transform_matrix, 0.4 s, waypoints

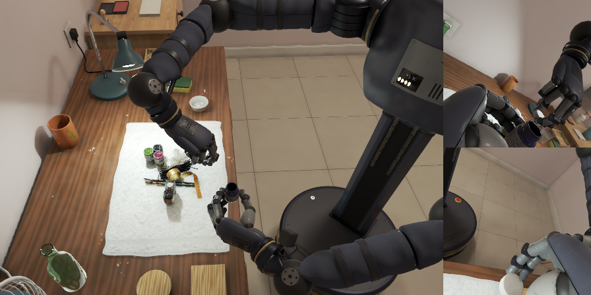R 513 -322 1004, -2 -2 -100, -36 93 -1, 23, tips 16 27 124, 24 65 125, 7 65 125, -10 43 56, -22 42 51. L 543 -190 1007, -71 -69 -12, -69 72 -2, 27, tips 15 -25 124, 21 -67 126, 4 -67 125, -12 -60 122, -27 -63 109. Camera 868 73 1653, -48 -44 -76, -67 74 0
right matrix: -0.931 -0.364 -0.019 0.513 -0.363 0.931 -0.017 -0.322 0.024 -0.009 -1.000 1.004; gripper: 0.023; thumb: 0.016 0.027 0.124; index: 0.024 0.065 0.125; middle: 0.007 0.065 0.125; ring: -0.010 0.043 0.056; little: -0.022 0.042 0.051
left matrix: -0.100 -0.693 -0.714 0.543 -0.069 0.720 -0.690 -0.190 0.993 -0.019 -0.120 1.007; gripper: 0.027; thumb: 0.015 -0.025 0.124; index: 0.021 -0.067 0.126; middle: 0.004 -0.067 0.125; ring: -0.012 -0.060 0.122; little: -0.027 -0.063 0.109

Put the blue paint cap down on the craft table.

right matrix: -0.991 0.132 -0.005 0.512 0.132 0.991 0.000 -0.321 0.005 -0.001 -1.000 0.897; gripper: 0.008; thumb: 0.018 0.041 0.121; index: 0.023 0.058 0.124; middle: 0.006 0.058 0.122; ring: -0.011 0.042 0.056
left matrix: -0.128 -0.663 -0.737 0.549 -0.096 0.748 -0.656 -0.169 0.987 -0.013 -0.159 1.007; gripper: 0.011; thumb: 0.016 -0.041 0.121; index: 0.021 -0.056 0.123; middle: 0.004 -0.062 0.124; ring: -0.012 -0.061 0.122
